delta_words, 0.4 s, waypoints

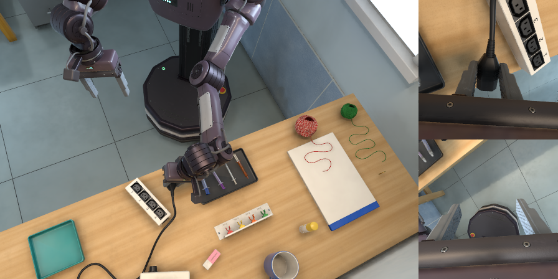R -199 717 427, 20 96 -20, -98 21 3, 78. L -30 926 237, -36 93 -7, -92 -37 -12, 29. Camera 995, 9 92 38, 100 -9 0

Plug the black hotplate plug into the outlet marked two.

R right 6 down 31 near 34 tipnear 9 ccw 9 tipright 4 L left 11 up 11 near 2 tipnear 14 cw 8 tipleft 7 close 9
